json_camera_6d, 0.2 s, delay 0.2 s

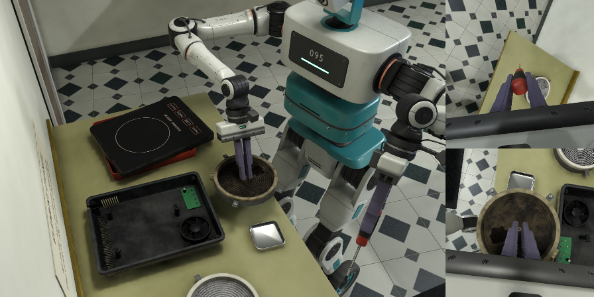R 67 76 1283, 13 93 33, -95 22 -24, 9. L 316 163 955, -26 92 31, -49 15 -86, 27. Base. Camera 1035, 0 -74 -68
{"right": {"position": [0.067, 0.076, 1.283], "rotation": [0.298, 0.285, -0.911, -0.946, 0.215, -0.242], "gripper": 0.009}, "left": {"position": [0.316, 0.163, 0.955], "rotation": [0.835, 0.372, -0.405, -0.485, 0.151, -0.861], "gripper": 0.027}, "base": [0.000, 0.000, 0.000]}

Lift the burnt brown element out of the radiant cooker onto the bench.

{"right": {"position": [0.067, 0.092, 1.297], "rotation": [0.298, 0.284, -0.912, -0.946, 0.215, -0.242], "gripper": 0.000}, "left": {"position": [0.316, 0.162, 0.954], "rotation": [0.835, 0.372, -0.405, -0.485, 0.149, -0.862], "gripper": 0.000}, "base": [0.000, 0.000, 0.000]}
